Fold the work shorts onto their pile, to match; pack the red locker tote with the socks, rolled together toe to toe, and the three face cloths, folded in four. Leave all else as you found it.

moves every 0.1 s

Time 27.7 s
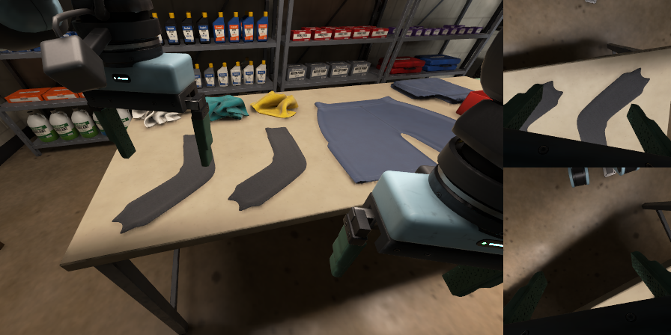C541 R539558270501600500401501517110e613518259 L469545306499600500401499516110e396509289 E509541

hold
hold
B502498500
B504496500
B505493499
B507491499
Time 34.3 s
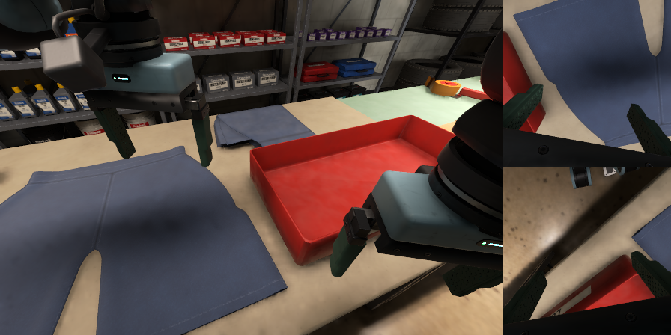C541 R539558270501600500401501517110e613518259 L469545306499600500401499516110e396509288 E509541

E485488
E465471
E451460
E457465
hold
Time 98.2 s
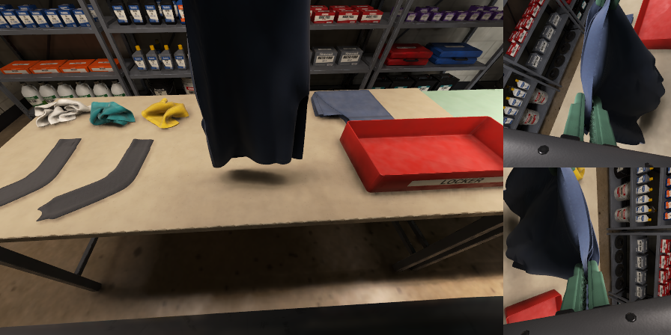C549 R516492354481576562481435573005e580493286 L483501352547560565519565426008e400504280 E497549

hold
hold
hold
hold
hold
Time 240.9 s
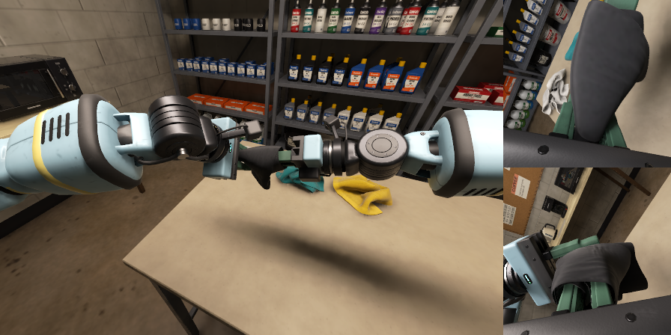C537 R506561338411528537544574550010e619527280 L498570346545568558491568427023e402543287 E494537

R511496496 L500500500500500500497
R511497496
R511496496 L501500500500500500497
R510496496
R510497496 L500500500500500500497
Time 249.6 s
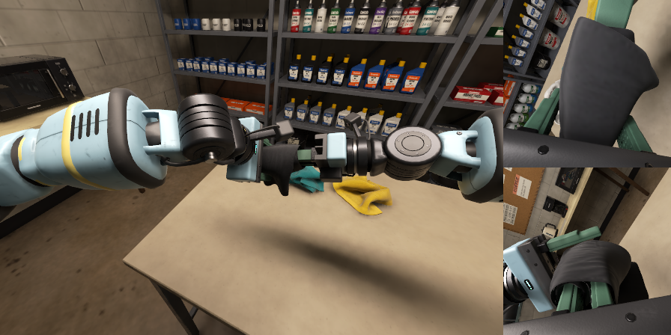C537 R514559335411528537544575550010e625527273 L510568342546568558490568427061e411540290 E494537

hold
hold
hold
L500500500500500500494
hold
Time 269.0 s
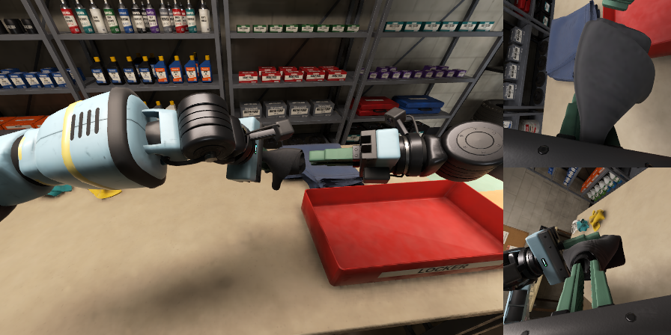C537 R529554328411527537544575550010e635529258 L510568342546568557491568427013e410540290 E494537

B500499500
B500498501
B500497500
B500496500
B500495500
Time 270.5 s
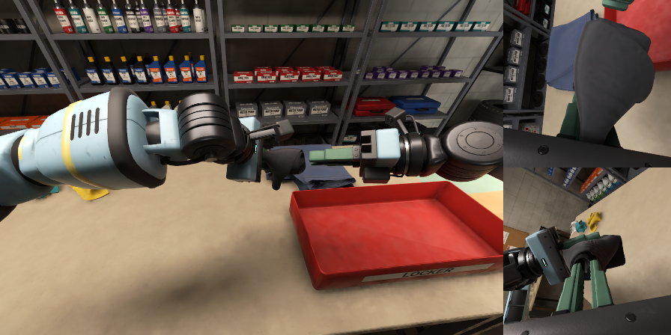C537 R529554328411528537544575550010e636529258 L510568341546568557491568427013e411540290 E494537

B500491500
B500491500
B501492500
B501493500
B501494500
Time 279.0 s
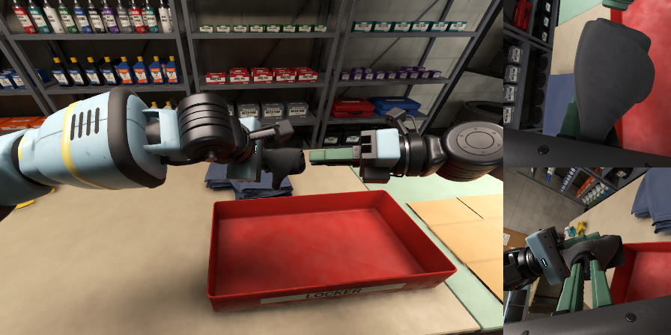C537 R529554328411528537544575550010e635529258 L510568341546568557491568427013e410540290 E494537

B501491500
B501493500
B501494500
B500495500
B500497500
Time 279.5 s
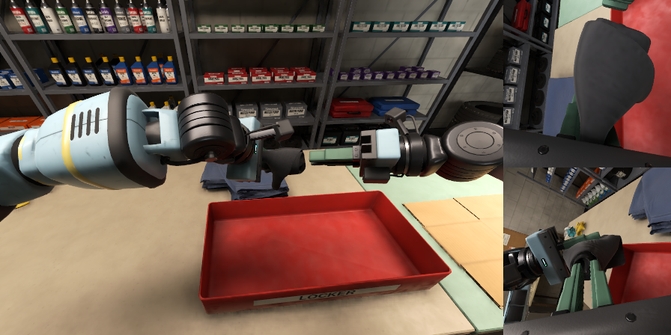C537 R529554328411528537544575550010e635529258 L510568341546568557491568427013e411540290 E494537

B500498500
hold
B500499500
B500498499
B500496500
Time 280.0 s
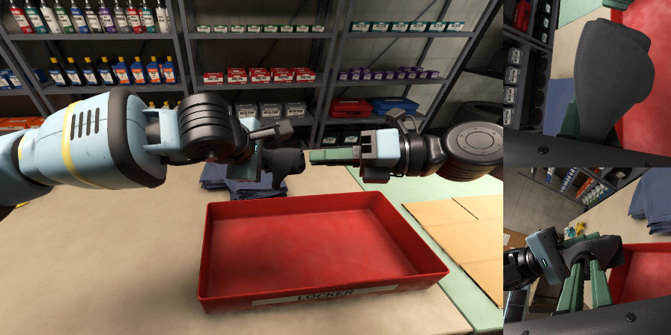C537 R529554328411528537544575550010e636529258 L510568342546568557491568427013e411540290 E494537

B501495500
B501493500
B501492500
B501492500
B501491500
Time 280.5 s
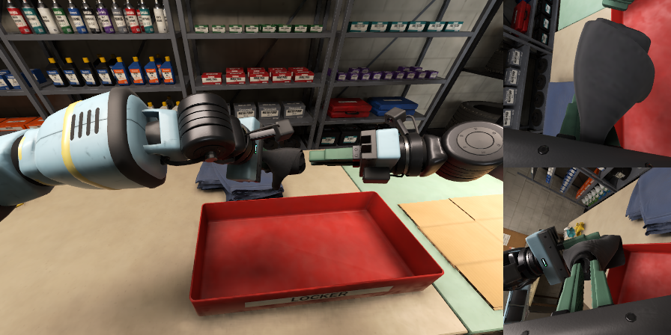C537 R529554328411527537544575550010e635529258 L510568342546568557491568427013e410540290 E494537

B500490500
B500490500
B501490500
B501490500
B501489500
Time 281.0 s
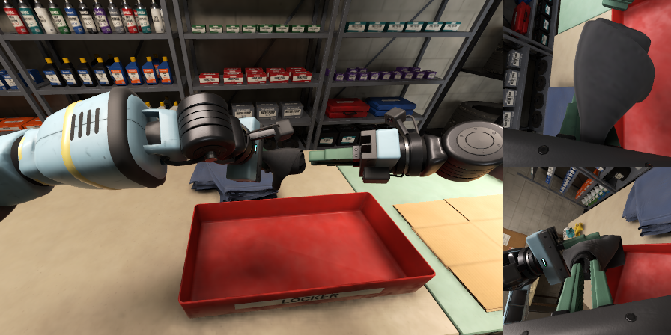C537 R529554328411528537544575550010e635529258 L510568341546568557491568427013e410540290 E494537

B501489500
B501490500
B501491500
B501492500
B501492500
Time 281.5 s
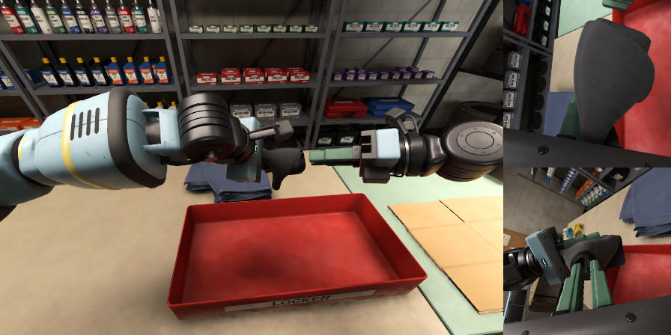C537 R529554328411528537544575550010e636529258 L510568342546568557491568427013e411540290 E494537

B501493500
B500494500
B500496500
B500497500
hold
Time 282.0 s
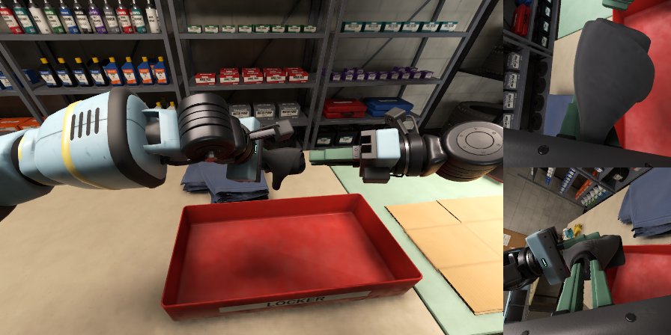C537 R529554328411528537544575550010e636529258 L510568342546568557491568427013e411540290 E494537

B500499500
B501496500
B501492500
B501488500
B501486500
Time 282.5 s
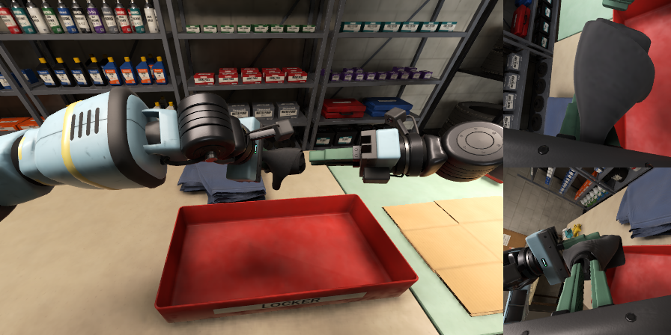C537 R529554328411528537544575550010e635529258 L510568341546568557491568427013e410540290 E494537

B501487500
B501490500
B501494500
hold
hold
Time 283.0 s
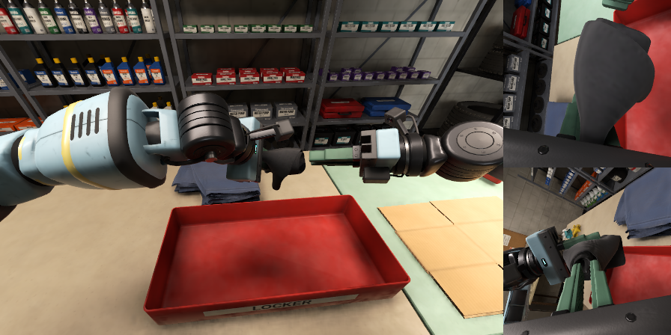C537 R529554328411527537544575550010e636529258 L510568341545568557491568427013e411540290 E494537

hold
hold
hold
E501501
E513514
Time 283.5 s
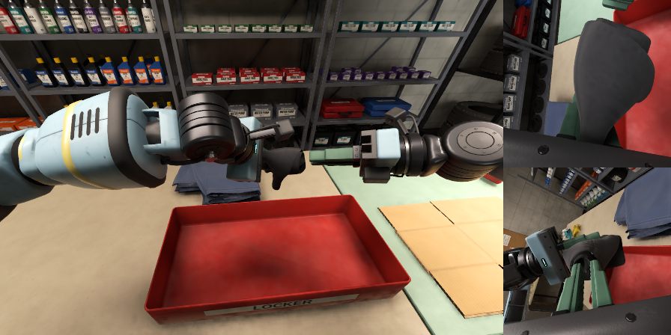C538 R529554328411528537544575550010e636529258 L510568342546568557491568427013e411540290 E494537

E532537
E548555
E549556
E534538
hold
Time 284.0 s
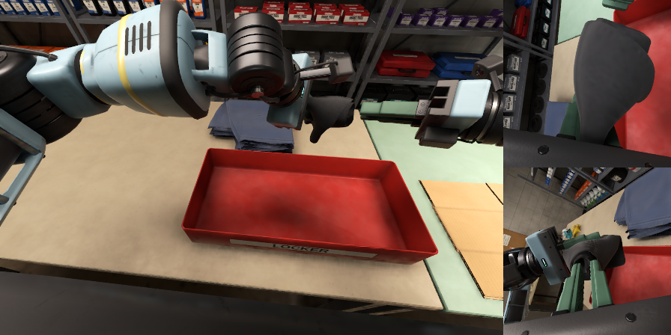C551 R549549323421528555553575540010e639524232 L533563339556568547476568430013e425535309 E506551

hold
hold
hold
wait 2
L492501501501499501500
L484502501501497501500
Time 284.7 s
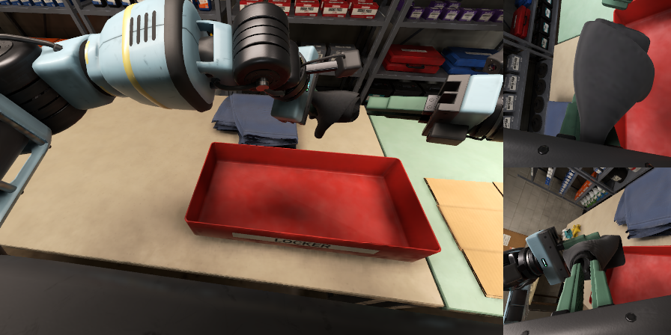C552 R550549322422527556554575539010e639524231 L533563339556568547475568431013e425534310 E507552

L474504502502495502500
L467507503502494503500
L463509504502493504500
L461511503503492505500
L462513503503491505500
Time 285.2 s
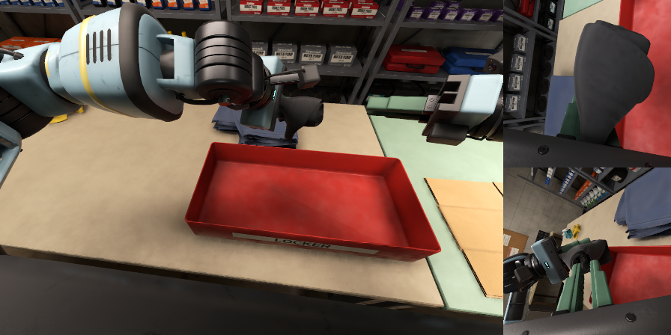C552 R550549322422528556554575539010e639524231 L516566341547569556480570431013e413535308 E507552

L464515503503491504500e478500493
L467516503503491504500e482501494
L470516503503491505500
L473518503503492505500
L475518503504492504500
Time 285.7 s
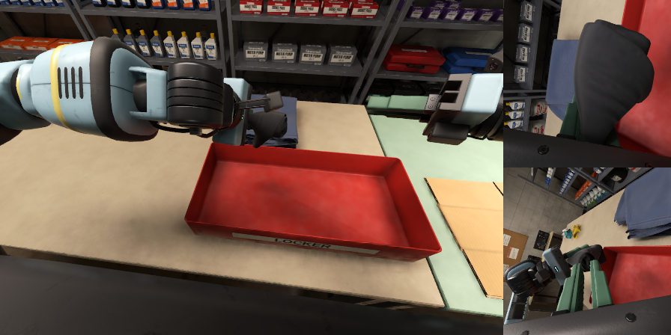C552 R550548322422527556554575539010e639524231 L499575343531568566485572433013e404537305 E507552

L478520502503491504500
L482520502503491504500
L486520502503491505500
L489521501503492504500
L493522501503493503500
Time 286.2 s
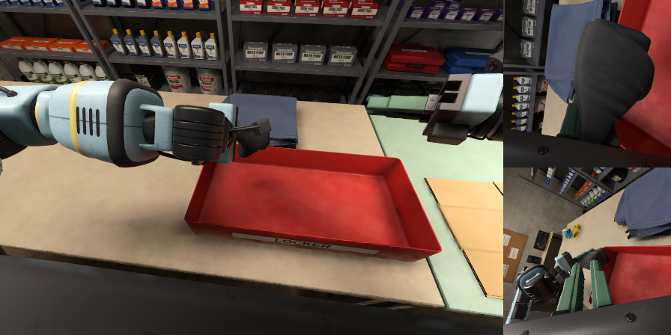C552 R550548322422528556554575539010e639524231 L490584344517566573490575435013e404543305 E507552

L497523501502495503500
L499526501501497502500
L500528500e504513500
L500527499e502512499
L500523500e501511499
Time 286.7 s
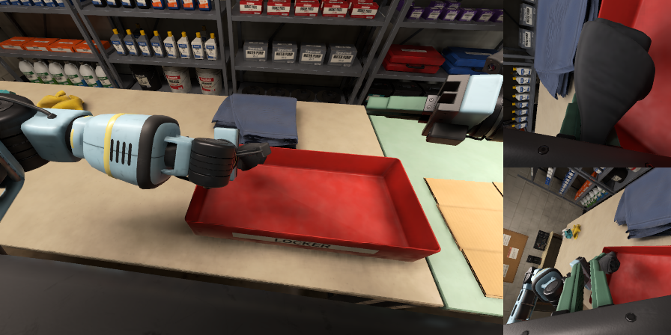C552 R550549322422528556554574539010e639524231 L489600344510564576491577436013e407550306 E507552

L500518500
L500512500
L500506500
hold
hold
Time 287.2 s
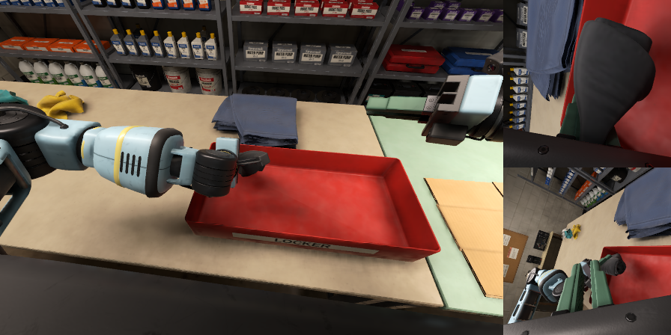C552 R550549322422528556554575539010e639524231 L488606344510564576491576436013e407554306 E507552

hold
hold
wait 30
L501503500
L501506501
L501509501
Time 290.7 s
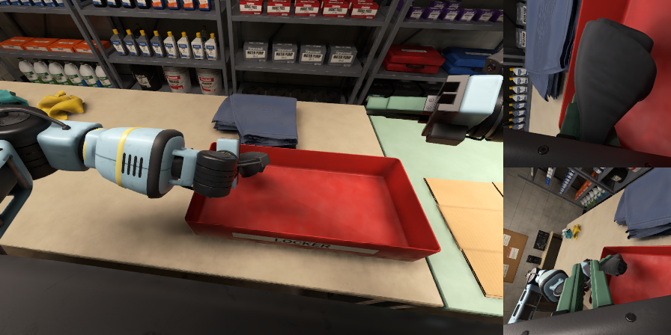C552 R550549322422528556554575539010e639524231 L489607344510565576491576436013e408554306 E507552

L501512500
L502514499
L502515499
L502516498
L502516497
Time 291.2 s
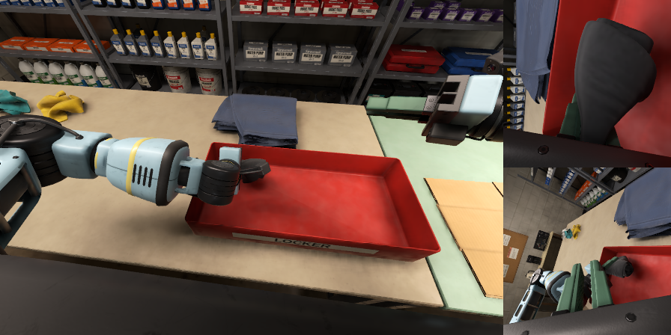C552 R550549322422528556554575539010e639524231 L489613344510564576491576436013e409559305 E507552

L501514496
L500511496
L500508496
L500505497
hold
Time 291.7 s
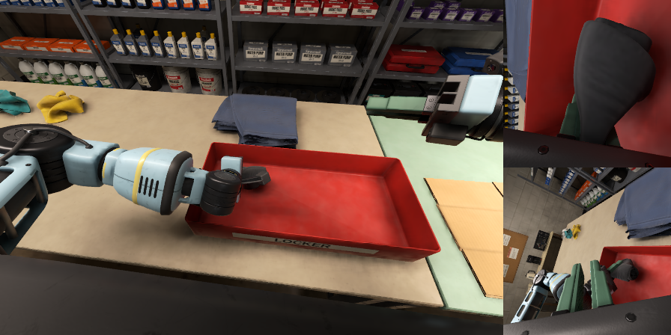C552 R550549322422528556554575539010e639524231 L490620342510564576491576436013e410563305 E507552

L500501500
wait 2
L500499501
L500497502500500500510
L500496502500500500505
L500497502500500500507
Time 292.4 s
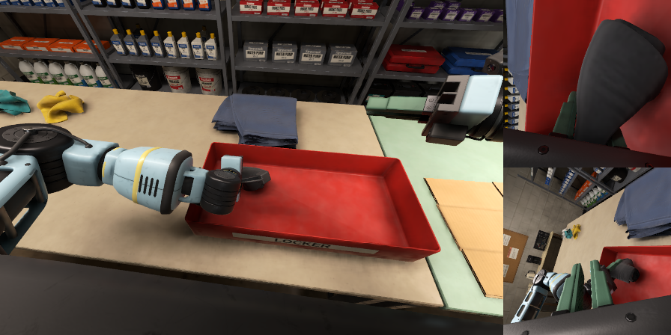C552 R550549322422528556554575539010e639524231 L490619342510565576491576436019e410562305 E507552

L500497503
L500497503500500500511
L500497502
L500497502500500500509e501495502
L501497502
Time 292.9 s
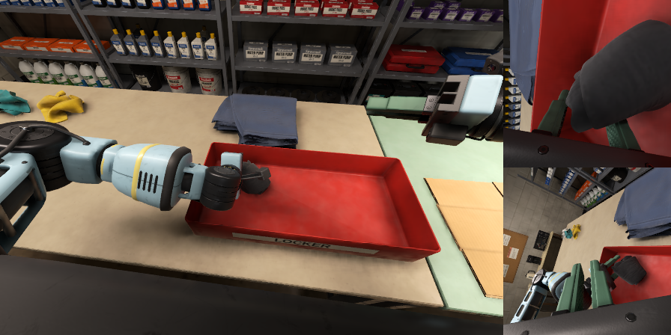C552 R550549322422528556554575539010e639524231 L490618343510565576491576436044e410561305 E507552

L501498502
hold
hold
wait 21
L496500500
L492500498500500500503
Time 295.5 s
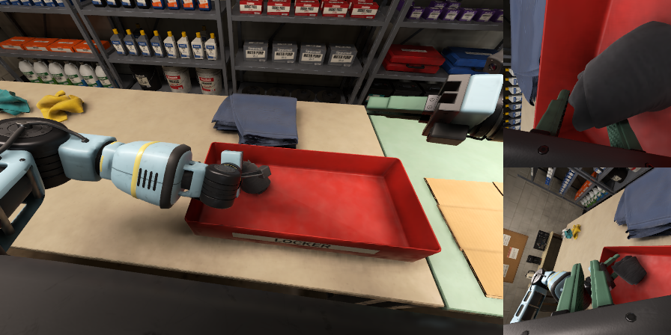C552 R550549322422528556554575539010e639524231 L489617344510565576491576436046e410560305 E507552

L489500496
L489500493
L491498489
L493494485
L494490484
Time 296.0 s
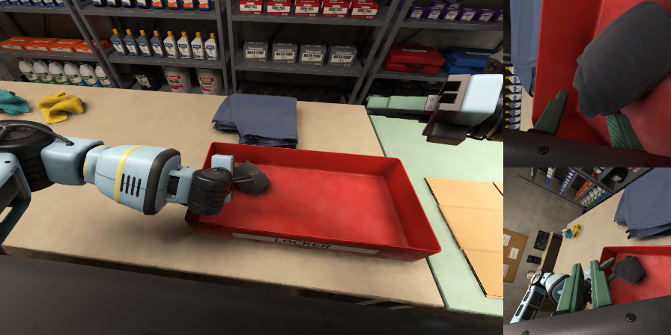C552 R550549322422528556554575539010e639524231 L485616339510565576491576436049e405559303 E507552

L494488484
L496487485499500500500
L498487485497500500500
L499486486496500501500
L499485487496500501500e501488502
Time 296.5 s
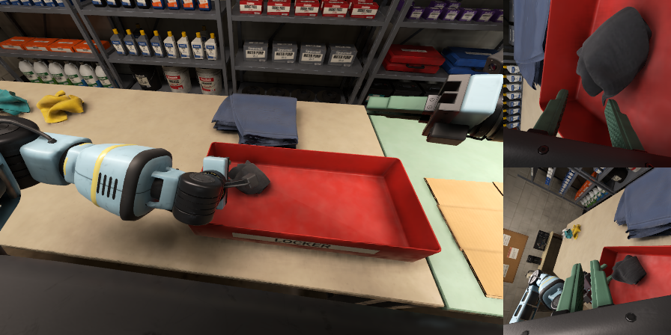C552 R550549322422528556554575539010e639524231 L482609331510567573491574433049e402556303 E507552

L499484489496500501500
L498484490496500500500
L497485492495500501500
L496485494493500501500
L495485495492500501500
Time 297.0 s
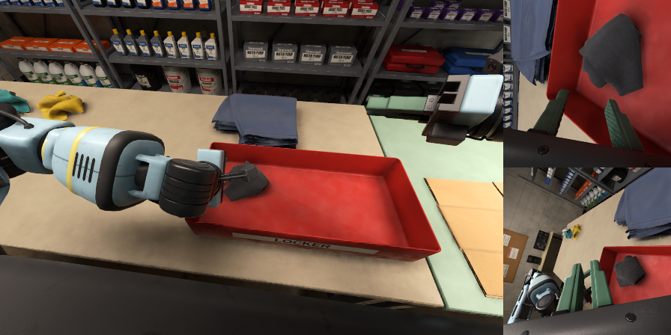C552 R550549322422528556554575539010e639524231 L481601326509573568490569428049e401550303 E507552

L494485496492500501500
L492484498492500501500
L491485499492500501500
L489485500492500501500
L488485500493500501500
